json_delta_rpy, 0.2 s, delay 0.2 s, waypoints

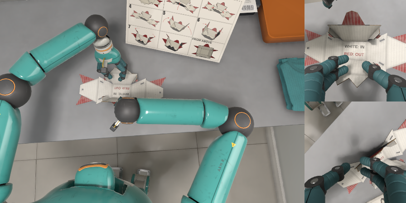R 385 -54 929, 18 9 -98, 52 84 17, 18, tips 0 -18 145, 12 17 147, -12 17 147. L 516 17 914, -34 -13 -93, -5 99 -12, 25, tips 0 21 146, 12 -20 147, -12 -21 147. Base. Camera 242 -149 1772, 21 2 -98, 8 -100 0

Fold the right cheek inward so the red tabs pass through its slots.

{"right": {"position": {"x": 65.3, "y": 34.0, "z": 2.2}, "rotation": {"roll": -5.2, "pitch": 7.5, "yaw": 23.6}, "thumb": {"thumb_x": 0.0, "thumb_y": -0.1, "thumb_z": 0.0}, "index": {"index_x": 0.0, "index_y": 0.1, "index_z": 0.0}, "middle": {"middle_x": 0.0, "middle_y": 0.1, "middle_z": 0.0}}, "left": {"position": {"x": -16.7, "y": 66.7, "z": -18.7}, "rotation": {"roll": -13.5, "pitch": -7.7, "yaw": 4.0}, "grip": 0.07, "thumb": {"thumb_x": 0.0, "thumb_y": -7.0, "thumb_z": -1.5}, "index": {"index_x": 0.0, "index_y": 6.6, "index_z": -1.6}, "middle": {"middle_x": 0.0, "middle_y": 6.7, "middle_z": -1.6}}, "base": {"forward": -0.8, "left": -0.3, "turn_left": 0.0}}
